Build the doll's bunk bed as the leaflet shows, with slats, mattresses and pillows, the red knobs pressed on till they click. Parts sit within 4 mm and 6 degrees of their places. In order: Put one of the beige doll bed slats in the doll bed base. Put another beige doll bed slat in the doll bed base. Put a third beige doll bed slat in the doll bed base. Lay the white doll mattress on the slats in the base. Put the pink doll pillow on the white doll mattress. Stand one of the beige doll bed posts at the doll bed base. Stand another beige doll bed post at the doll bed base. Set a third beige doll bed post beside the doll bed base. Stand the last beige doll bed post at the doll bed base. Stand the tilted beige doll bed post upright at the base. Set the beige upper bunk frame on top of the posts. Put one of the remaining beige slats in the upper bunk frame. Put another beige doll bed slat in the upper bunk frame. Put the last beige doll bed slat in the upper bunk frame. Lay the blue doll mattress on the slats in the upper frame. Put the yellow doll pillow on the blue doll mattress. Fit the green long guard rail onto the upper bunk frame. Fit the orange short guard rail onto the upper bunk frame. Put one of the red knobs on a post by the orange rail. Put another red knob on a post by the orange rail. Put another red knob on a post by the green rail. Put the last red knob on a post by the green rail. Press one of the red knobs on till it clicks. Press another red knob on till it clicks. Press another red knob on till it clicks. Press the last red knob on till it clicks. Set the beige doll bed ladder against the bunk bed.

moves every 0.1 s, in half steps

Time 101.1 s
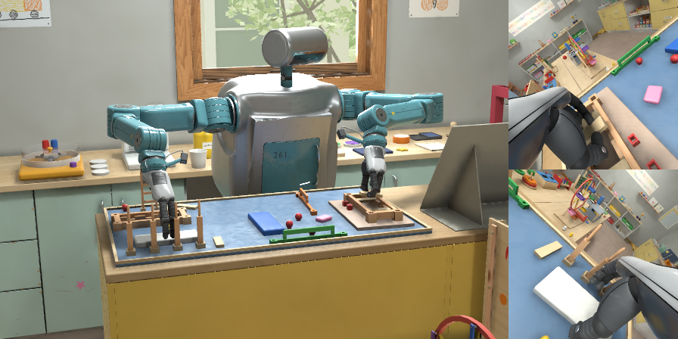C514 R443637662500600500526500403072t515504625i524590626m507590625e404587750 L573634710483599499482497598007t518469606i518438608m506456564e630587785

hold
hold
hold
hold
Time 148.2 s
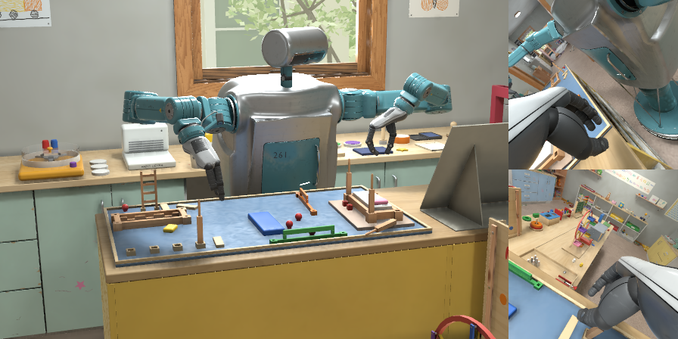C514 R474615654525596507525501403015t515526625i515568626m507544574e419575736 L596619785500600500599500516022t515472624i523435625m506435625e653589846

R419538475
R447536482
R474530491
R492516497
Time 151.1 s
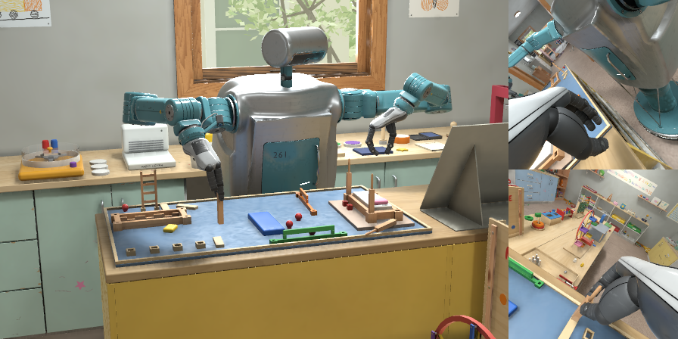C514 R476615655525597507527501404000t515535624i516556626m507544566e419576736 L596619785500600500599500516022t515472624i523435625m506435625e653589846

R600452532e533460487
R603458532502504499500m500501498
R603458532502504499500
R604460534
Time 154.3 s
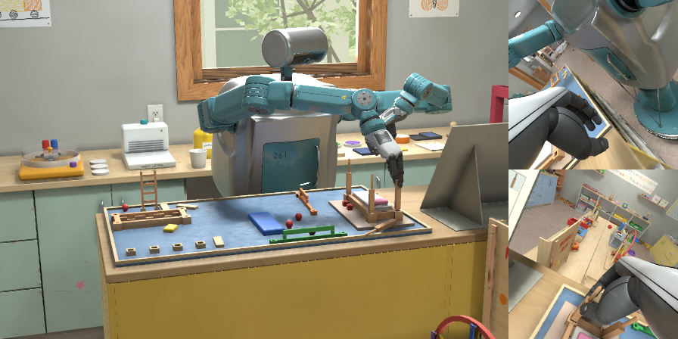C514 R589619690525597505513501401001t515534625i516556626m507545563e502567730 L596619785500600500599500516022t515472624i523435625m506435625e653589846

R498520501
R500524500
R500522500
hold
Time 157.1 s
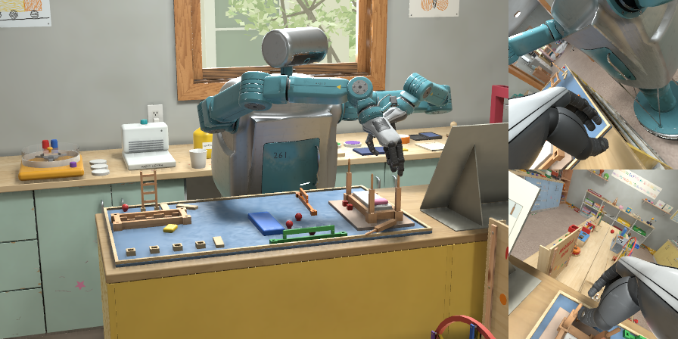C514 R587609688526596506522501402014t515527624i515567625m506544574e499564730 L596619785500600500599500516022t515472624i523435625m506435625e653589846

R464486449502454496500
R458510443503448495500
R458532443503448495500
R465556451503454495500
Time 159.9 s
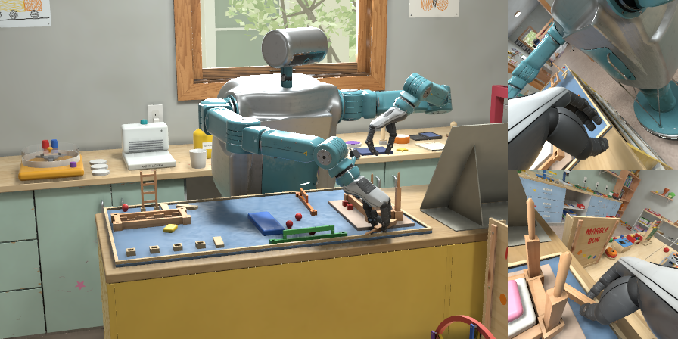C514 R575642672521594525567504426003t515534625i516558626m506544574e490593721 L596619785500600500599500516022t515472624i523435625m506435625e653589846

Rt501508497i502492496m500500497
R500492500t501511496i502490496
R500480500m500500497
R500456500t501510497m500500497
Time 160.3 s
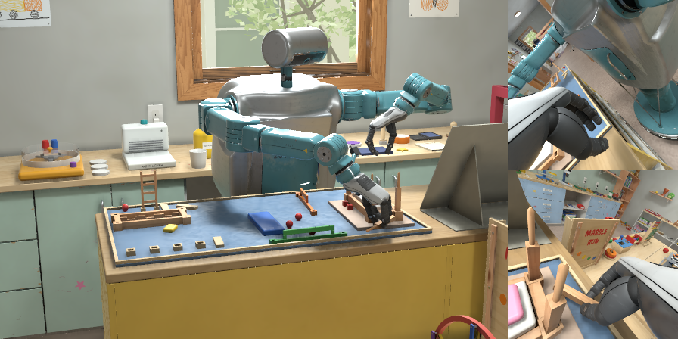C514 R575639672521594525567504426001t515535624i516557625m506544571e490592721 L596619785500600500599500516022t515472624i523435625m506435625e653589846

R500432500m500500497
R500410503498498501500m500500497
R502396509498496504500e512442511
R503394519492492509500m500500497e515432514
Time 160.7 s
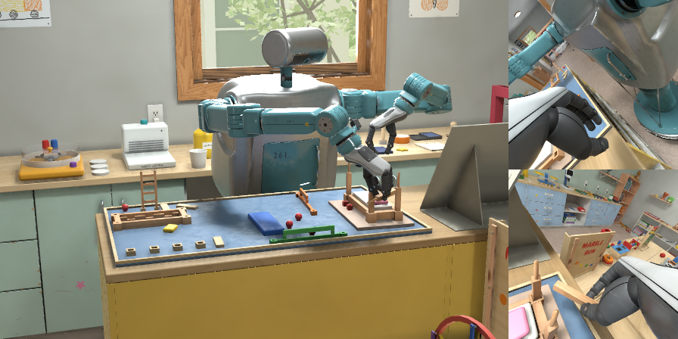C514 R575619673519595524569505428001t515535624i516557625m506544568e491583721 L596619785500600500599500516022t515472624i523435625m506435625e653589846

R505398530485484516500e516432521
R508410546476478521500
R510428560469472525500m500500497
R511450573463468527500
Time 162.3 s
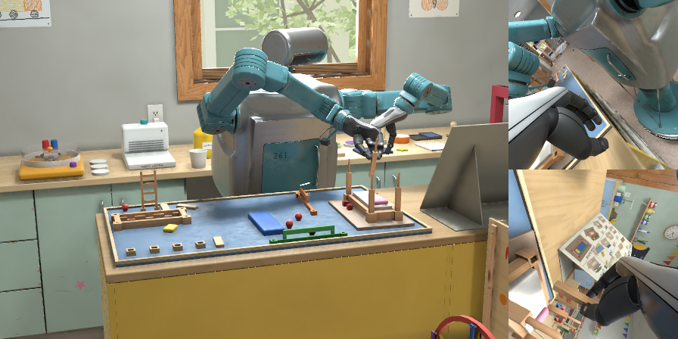C514 R580610727508549413600500510001t515535624i516557625m506544564e495550736 L596619785500600500599500516022t515472624i523435625m506435625e653589846

R502554560457470493500e549552492
R503550546468476494500e540574478
R501540526483488496500e523568475
R499526511493496498500e510544484
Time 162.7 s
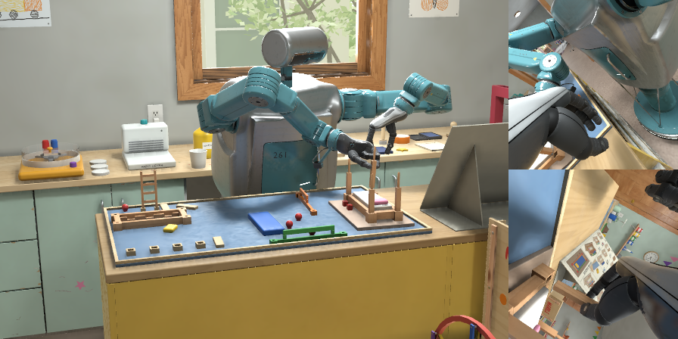C514 R581619736525527407597500526001t515535624i516557625m506544564e503562733 L596619785500600500599500516022t515472624i523435625m506435625e653589846

Re503524492
Rt503510497m500501499
R499498498499500498500
R500500500
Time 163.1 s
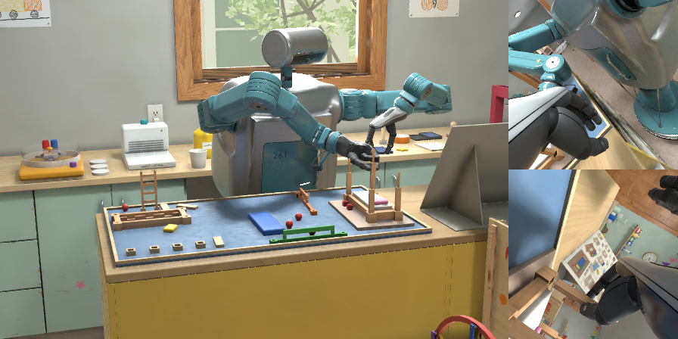C514 R581620737526526407596500526001t516535624i516557625m506545563e504565732 L596619785500600500599500516022t515472624i523435625m506435625e653589846

hold
R502500499
R500504497502502499500
R500510497503504495500e502522493
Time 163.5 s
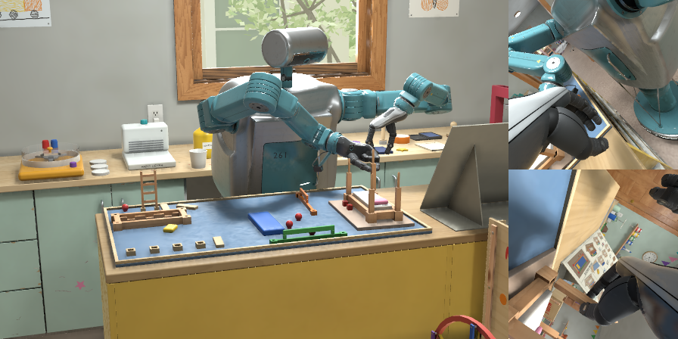C514 R581621736525526407597499526001t517535624i516557625m506545563e504566732 L596619785500600500599500516022t515472624i523435625m506435625e653589846

R500516497502504496500e504538489
R500522500e502538487
R500524500e501534489
R500520500e501532492
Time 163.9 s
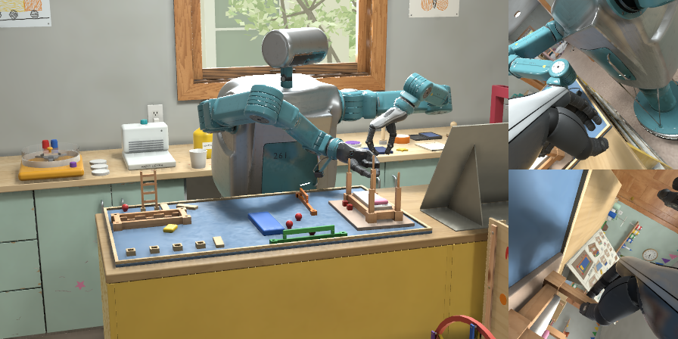C514 R581625736524526407597498524001t516535624i516557625m506545563e504573729 L596619785500600500599500516022t515472624i523435625m506435625e653589846

R500512500
hold
hold
hold
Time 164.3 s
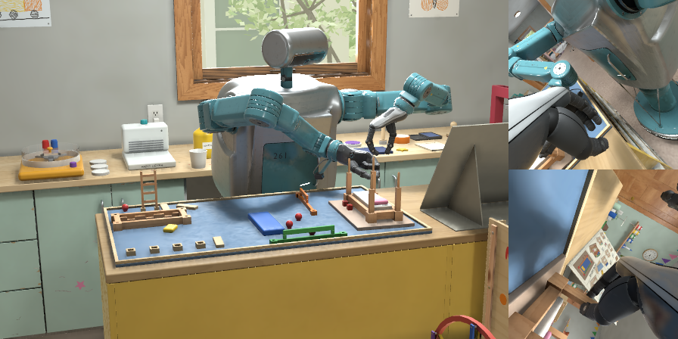C514 R581626736524526406597497524001t516535624i516557625m506545563e504576729 L596619785500600500599500516022t515472624i523435625m506435625e653589846

Rt500505499i500495499
Rt500501500i500499500e495510494
R500500500t500499500i500501500
Rt500498500i500502500
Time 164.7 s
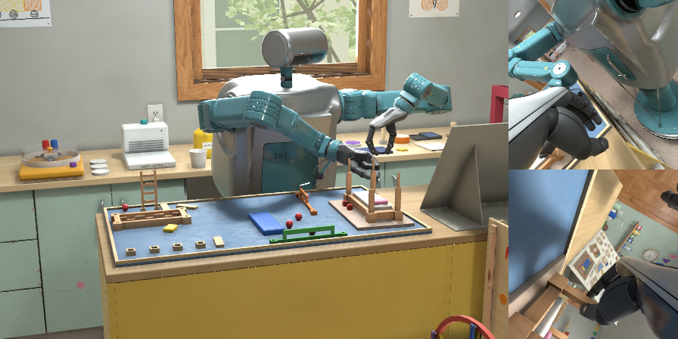C514 R581626736524526407597498524004t515533624i516558626m506545563e504577728 L596619785500600500599500516022t515472624i523435625m506435625e653589846

Rt501498500
Rt501497500i500503500
Rt500495500i499506500m500499504
Ri499506500
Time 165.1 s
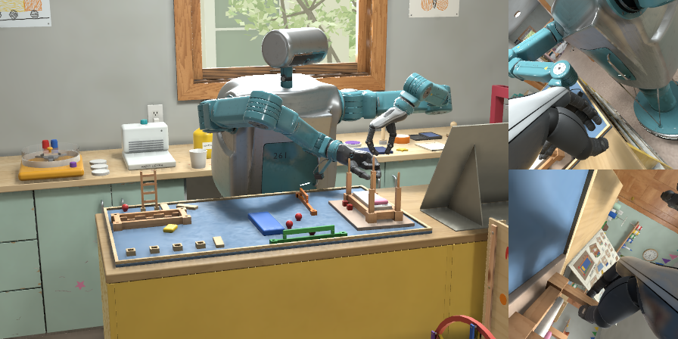C514 R581626736524526406597497524009t516530624i516563626m506545564e504577728 L596619785500600500599500516022t515472624i523435625m506435625e653589846

Rm500499508
Rm500500505
Ri500501500m500501504
Rm500500502
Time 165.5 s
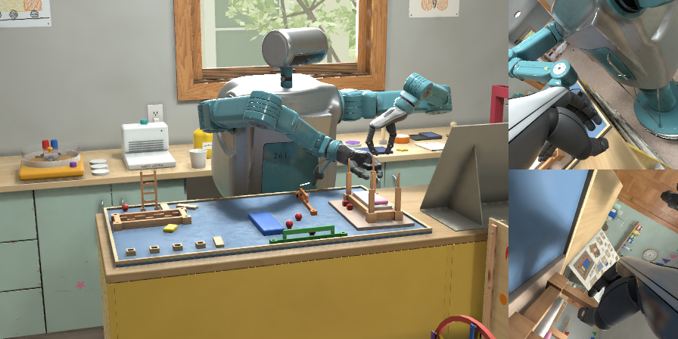C514 R581626736524526406597497524013t516528624i515566626m507544571e504577728 L596619785500600500599500516022t515472624i523435625m506435625e653589846

Rm500500502e497506497
R500498500m500500502e495514494
Rm500500502e495514494
R499498498
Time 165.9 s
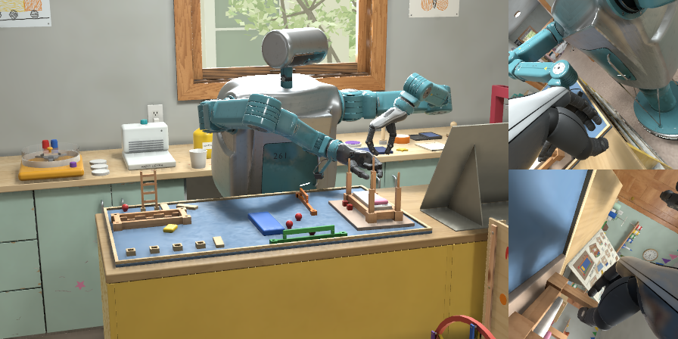C514 R581626736524526407597498524013t516528624i515566626m507544573e503579727 L596619785500600500599500516022t515472624i523435625m506435625e653589846

R499492498
R500484500m500500501
R500466500
R500440500
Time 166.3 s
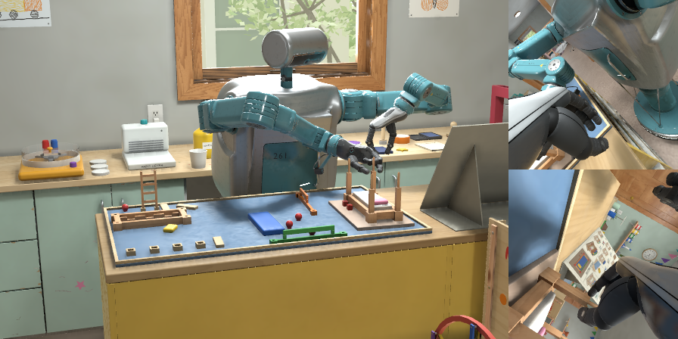C514 R581620736524526406597498524013t516528624i515566626m507544574e502577727 L596619785500600500599500516022t515472624i523435625m506435625e653589846

R490422498503504500500e474446501
R476416494507508502500
R464430492510510502500
R455454489511514504500
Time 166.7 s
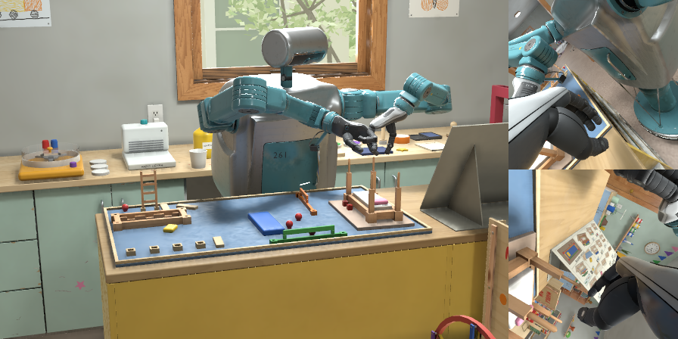C514 R575605735518531407598497519013t516528624i515566626m507544574e495567727 L596619785500600500599500516022t515472624i523435625m506435625e653589846

R461478489510512502500
R475500493506508500500
R489510496
hold
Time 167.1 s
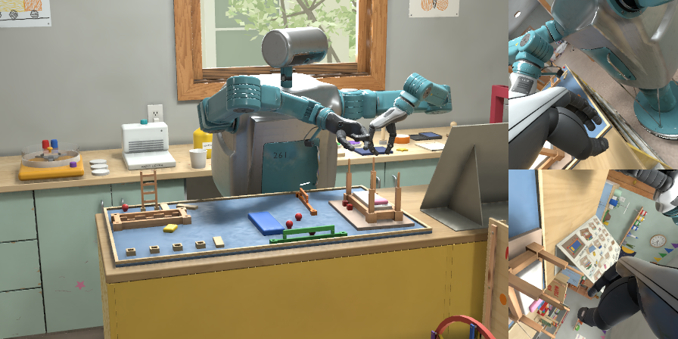C514 R570605734514535407599498514013t516528624i515566626m507544574e491566725 L596619785500600500599500516022t515472624i523435625m506435625e653589846

hold
hold
Rt500498500i500502500m500500501
R500500500t499490502i500512502m499499511
Rt499477502i502525502m498514535
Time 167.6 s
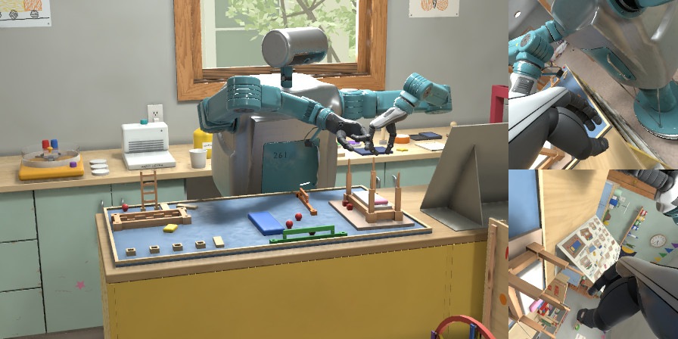C514 R570605734514535407599498514020t515523625i515573627m506543580e491566725 L596619785500600500599500516022t515472624i523435625m506435625e653589846

Rt500470501i506531500m497537547
Rt501470497i505525497m498559538
Rt501480496i507517496m502551518
Rm503527503
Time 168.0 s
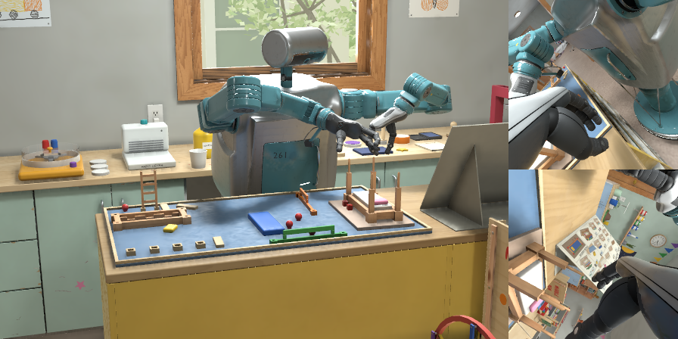C514 R570605734514535407599498514094t516491624i522600626m505600625e491566725 L596619785500600500599500516022t515472624i523435625m506435625e653589846

Rm502512500
hold
hold
Rm500501500
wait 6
Ri500503499
hold
R499498498t500503502i500499500m500496500
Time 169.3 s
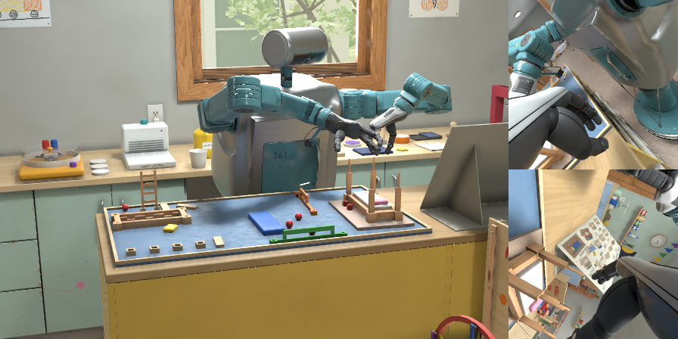C514 R570605734514535407599498514096t515488623i524604625m506606625e491566725 L596619785500600500599500516022t515472624i523435625m506435625e653589846

R495494494503502500500
R485488483506506500500i500499500
R467490462510512502500e458488492
R449496439515520502500
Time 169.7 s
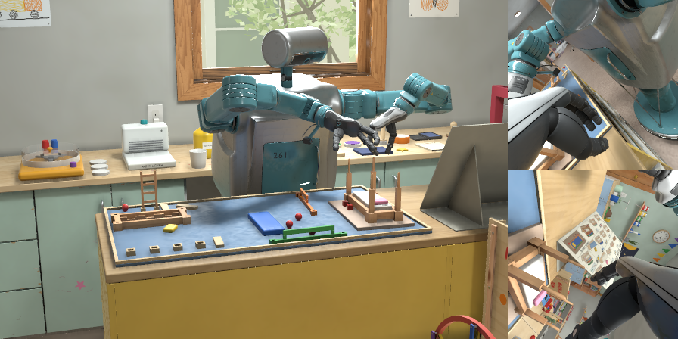C514 R568603731511538408599497511094t515491624i523598627m506603625e486565724 L596619785500600500599500516022t515472624i523435625m506435625e653589846

R431502425520524501500
R423508421523528499500
R419512423523528499500e410516489
R420514427523528499500e410512494
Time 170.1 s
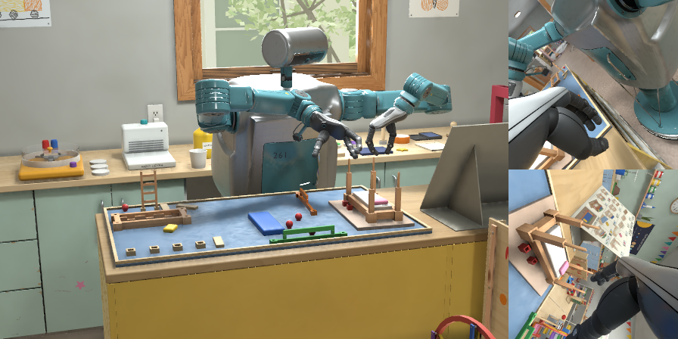C514 R550605714492553415599498490094t516491624i523598627m506603625e468568721 L596619785500600500599500516022t515472624i523435625m506435625e653589846

R416514432524528497500
R416516438524528494500
R414516442522528494500
R414518448522528494500e423520515
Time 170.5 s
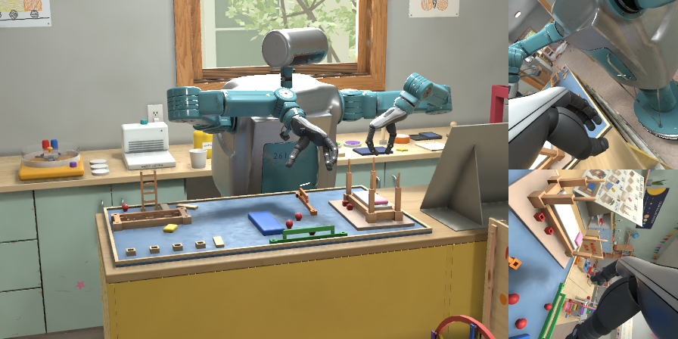C514 R532609701479567429595498470094t516491624i523598627m506603625e449572722 L596619785500600500599500516022t515472624i523435625m506435625e653589846

R412518452523530493500e422514521
R409518457522530491500
R409520463520528490500
R407518467520528490500
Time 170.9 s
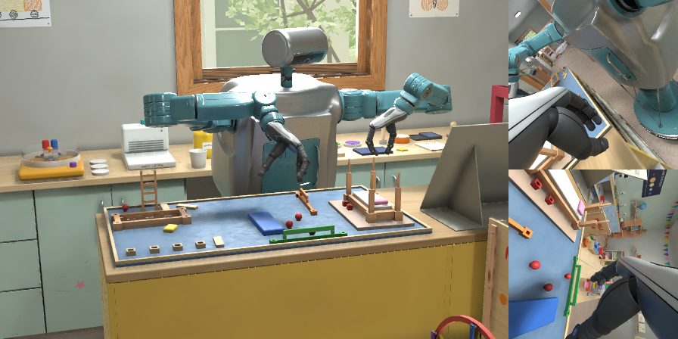C514 R512614693470579446587498450094t516491624i523598627m506603625e433577727 L596619785500600500599500516022t515472624i523435625m506435625e653589846

R404518473519528488500
R404520478519528486500
R403522484519528486500
R402522488517528485500
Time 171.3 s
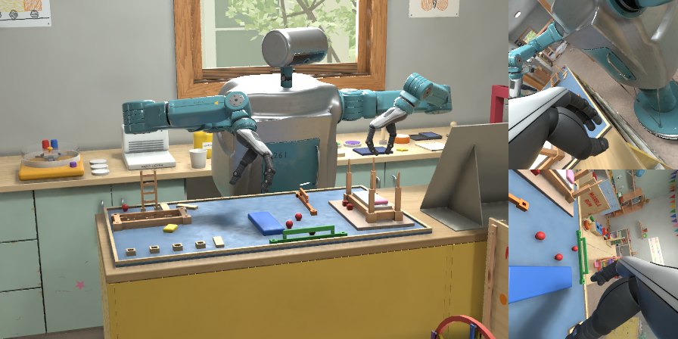C514 R492618689470588464575499433094t516491624i523598627m506603625e417583736 L596619785500600500599500516022t515472624i523435625m506435625e653589846

R400522492517528485500
R398522499515528484500
R396522503514528482500
R394524510514528482500
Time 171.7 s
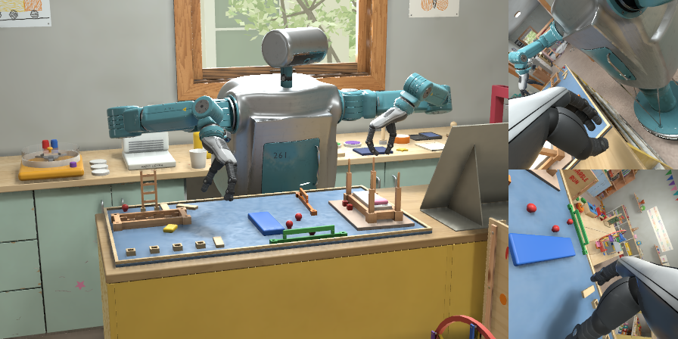C514 R470623689475595480559499419094t516491624i523598627m506603625e404588751 L596619785500600500599500516022t515472624i523435625m506435625e653589846

R394526516515528481500
R392526520513528481500e456526589
R391526524511528479500e463530594
R392528529511526479500e471530595
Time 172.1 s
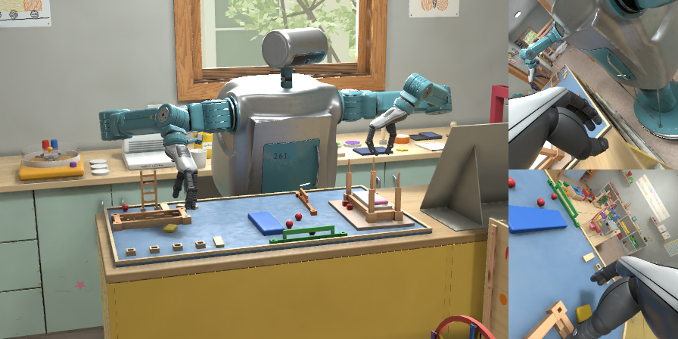C514 R448629693487599494542500409094t516491624i523598627m506603625e395594770 L596619785500600500599500516022t515472624i523435625m506435625e653590846

R397530532510524481500e478530594
R409534532507522483500
R436530524504516489500
R462522515502510493500
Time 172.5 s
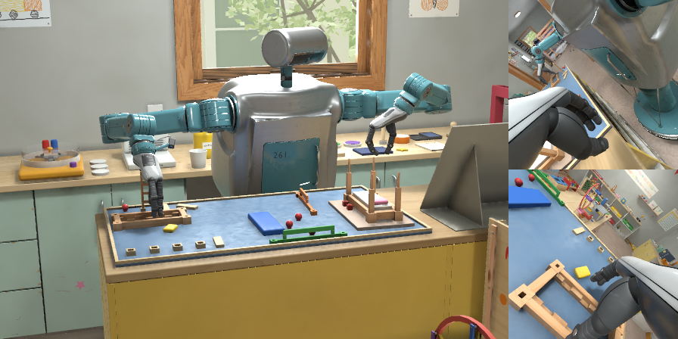C514 R431635700498600499528500404094t516491624i523598627m506602625e392599787 L596619785500600500599500516022t515472624i523435625m506435625e653589846

R483512507
hold
hold
hold
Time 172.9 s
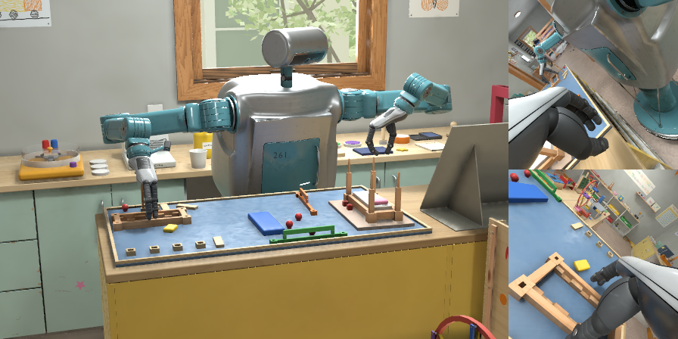C514 R428637701500600500525500403094t516491624i523598627m506602625e392599790 L596619785500600500599500516022t515472624i523435625m506435625e653589846

R500512500
R501524502501500502500
R501526502
R502520499t500504501i500504499m500498500
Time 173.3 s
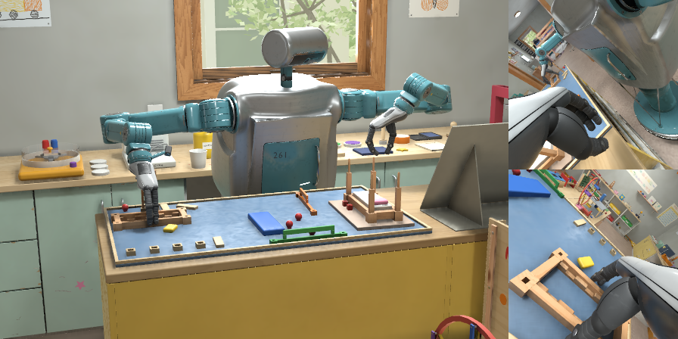C514 R428641701500600500525501403094t516491624i523598627m506602625e392599790 L596619785500600500599500516022t515472624i523435625m506435625e653589846

R500514500t500506501i500501499m500495500
Rt500506500
Rm500495500
R500500500t500503499i500497499m500495500
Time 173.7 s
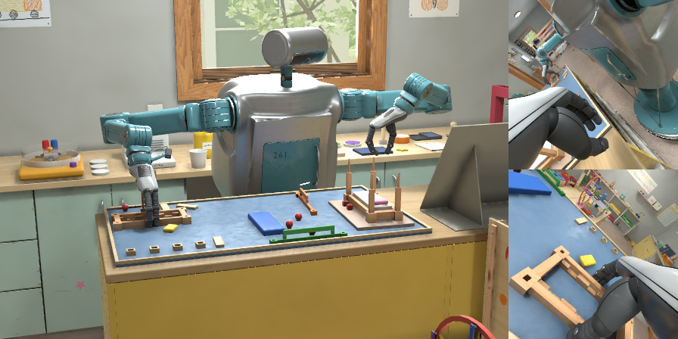C514 R428643701500600500525500403085t516498624i523599626m506597625e392599790 L596619785500600500599500516022t515472624i523435625m506435625e653589846

Rt499504500m500495500
Rt499506500i500496500m500495500
Rt500501500i501495500m501500500
Rt500501500i501495500
Rt500504501i500499500m500498500
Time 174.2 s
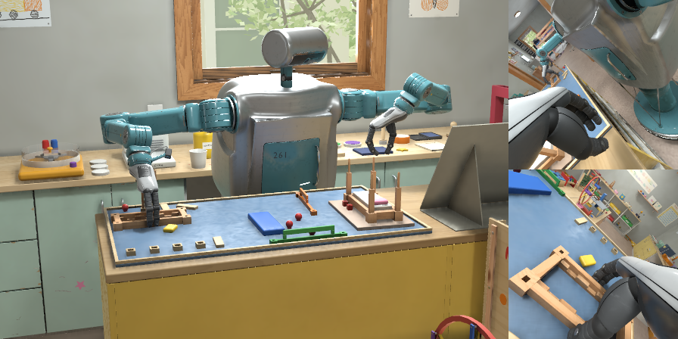C514 R428643701500600500525500403080t515499624i524593625m507595625e392599790 L596619785500600500599500516022t515472624i523435625m506435625e653589846

Rt500514501i499497501m500494500
Rt501522500i499493501m499491499
R502492499t501523499i499490501m500490499
R504480499500498500500
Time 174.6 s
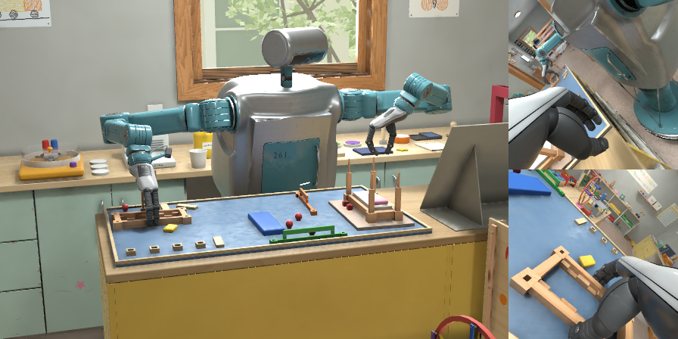C514 R428642701500600501525501403077t515503624i524594626m506594625e392599790 L596619785500600500599500516022t515472624i523435625m506435625e653589846

R520460501500494500500m500489500e501502489
R546442504500486500500t501520500e502502475
R572436506500480500500
R590440506500474500500
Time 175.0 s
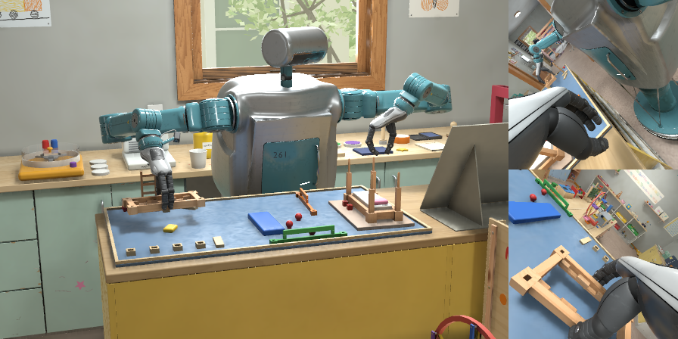C514 R439630702500600500536500407077t515502624i523594626m506594625e392598785 L596619785500600500599500516022t515472624i523435625m506435625e653589846

R600450508500472500500
R604456507500470500500
R607462507502468499500
R610466507502468499500
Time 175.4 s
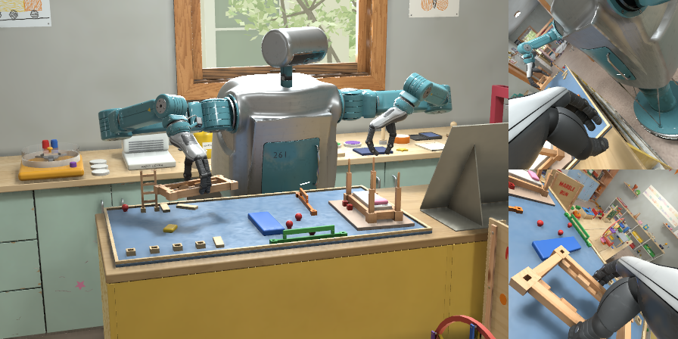C514 R461621703499600500556501417077t515502625i523594626m506594625e394593771 L596619785500600500599500516022t515472624i523435625m506435625e653589846

R609468508500468500500
R609470508500468500500
R610472507500468497500
R610474507500468497500
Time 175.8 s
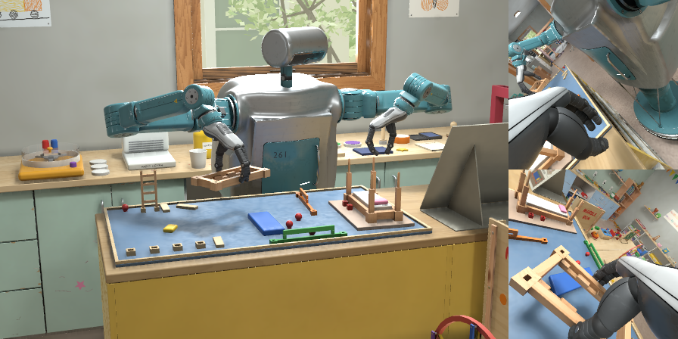C514 R485615705499600500574501433077t515502625i523594626m506594625e403587753 L596619785500600500599500516022t515472624i523435625m506435625e653589846

R610476507500470500500e560464423 Le501500502
R611476509500470500500
R611476509499468498500
R610478510499466498500
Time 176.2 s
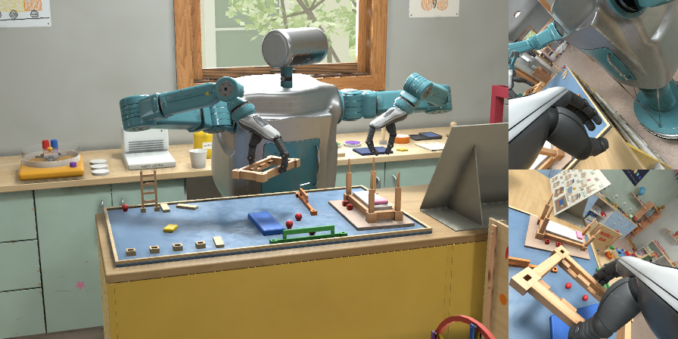C514 R505610706499600500586501449077t515502625i523594626m506594625e417579737 L596619785500600500599500516022t515472624i523435625m506435625e653589846

R610478507499468498500
R610478507502468499500e593474448
R611480509500468500500e599472455
R611482509499468498500e600480462
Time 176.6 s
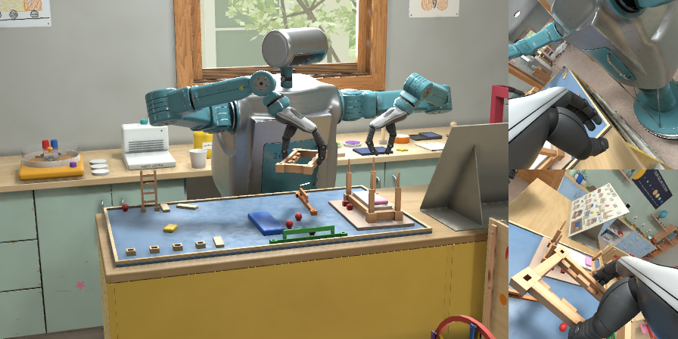C514 R532605708498600500596501474077t515502625i523594626m506594625e437574725 L596619785500600500599500516022t515472624i523435625m506435625e653589846

R611482509499468498500e605488468
R611486509499468498500e609490476
R613488507499468498500e612494484
R613490507499468498500e614498493
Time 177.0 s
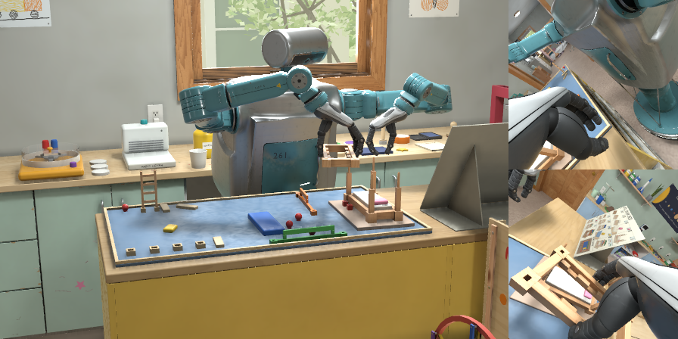C514 R556602710499600500600501497077t515502625i523594626m506594625e461571720 L596619785500600500599500516022t515472624i523435625m506435625e653589846

R609494508499470498500t500521500e616500502
R602506506500472500500
R581514504500476500500
R549520505500486497500
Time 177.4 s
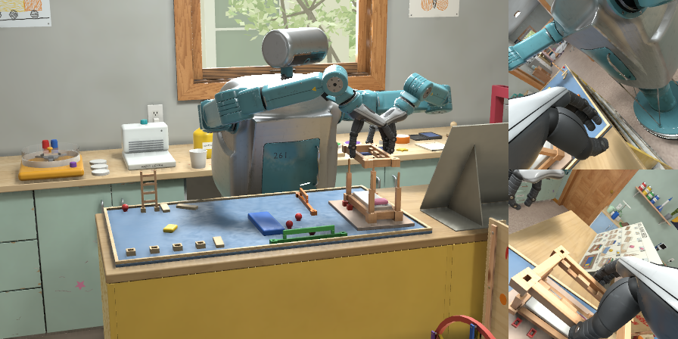C514 R575604711498600500599502517077t515502625i523594626m506594625e484573721 L596619785500600500599500516022t515472624i523435625m506435625e653589846

R523518501499494498500
R507508499499498498500
hold
hold
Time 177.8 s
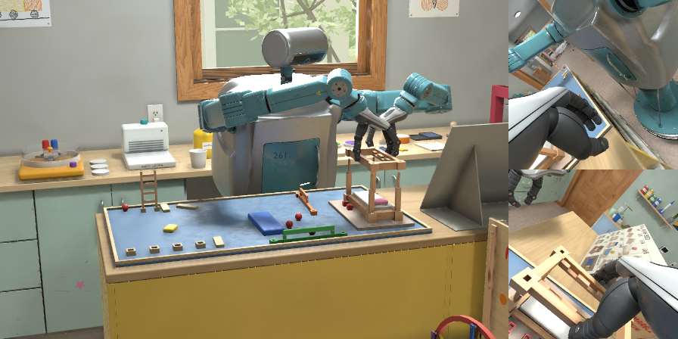C514 R577606711499600500598501518077t515502625i523594626m506594625e487575722 L596619785500600500599500516022t515472624i523435625m506435625e653589846

R497500500
hold
hold
R499504498
